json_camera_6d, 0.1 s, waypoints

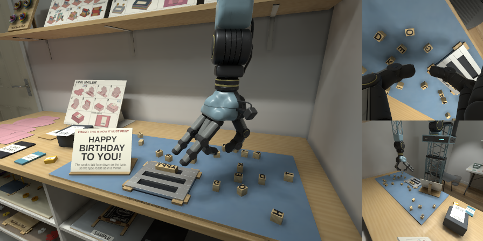R 113 89 526, -1 95 31, -93 10 -35, 26, tips 0 -26 158, 30 124 158, 0 23 160, -30 124 158. Camera 374, -3 -95 -31
{"arm": {"position": [0.113, 0.089, 0.526], "rotation": [0.364, 0.292, -0.884, -0.931, 0.104, -0.349], "gripper": 0.026, "thumb": [0.000, -0.026, 0.158], "index": [0.030, 0.124, 0.158], "middle": [0.000, 0.023, 0.160], "ring": [-0.030, 0.124, 0.158]}}

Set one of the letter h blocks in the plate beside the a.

{"arm": {"position": [0.146, 0.097, 0.500], "rotation": [0.127, 0.334, -0.934, -0.992, 0.026, -0.125], "gripper": 0.026, "thumb": [0.000, -0.027, 0.158], "index": [0.030, 0.124, 0.157], "middle": [0.000, 0.023, 0.160], "ring": [-0.030, 0.124, 0.157]}}
